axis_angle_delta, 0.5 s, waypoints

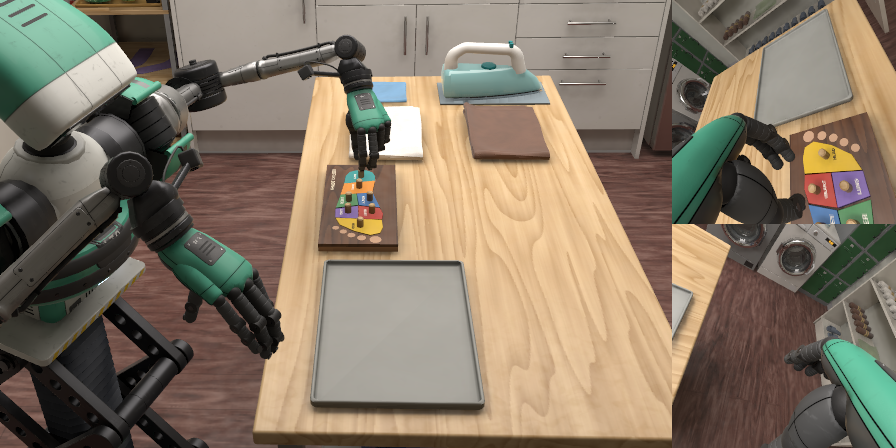R 458 -185 285, 0 0 -100, 100 0 0, 96, tips 15 -12 123, 21 106 124, 4 106 125, -13 107 122, -28 104 102. L 358 511 145, 1 -1 -100, -65 76 -1, 34, tips 15 -22 124, 24 -71 126, 6 -71 125, -10 -41 66, -21 -39 59. Base. Camera 871 -806 899, -34 77 -54, 92 38 -3

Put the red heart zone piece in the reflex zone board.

right position: 0.0 0.0 0.0
left position: -0.6 0.0 1.3; rotation: -0.46 0.87 -0.18 0.4; gripper: 3.4; thumb: 0.0 0.1 0.0; index: 0.0 -0.1 0.0; middle: 0.0 0.1 0.0; ring: 0.0 0.0 -0.1; little: 0.0 0.0 -0.1
base: 0.0 0.0 0.0
